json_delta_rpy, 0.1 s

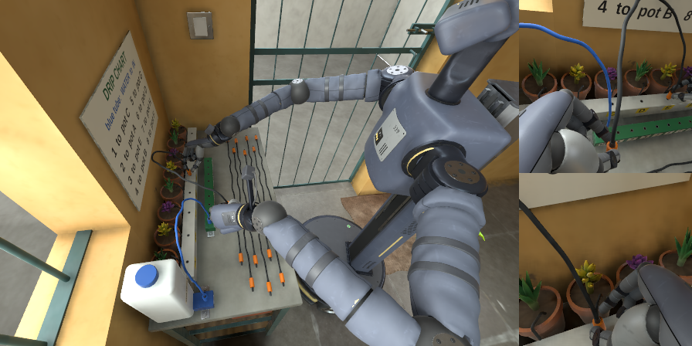R 754 31 92, 19 60 -77, 95 -30 0, 8, tips 15 31 124, 15 63 126, 7 44 74, -10 41 66, -22 39 60. L 556 227 184, 10 -70 -70, -92 -34 21, 1, tips 15 -35 124, 16 -58 126, 7 -45 62, -10 -43 56, -22 -42 51. Base. Camera 445 585 751, 5 -66 -75, -99 -14 6

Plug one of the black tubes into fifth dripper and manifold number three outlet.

{"left": {"grip": 0.00}}
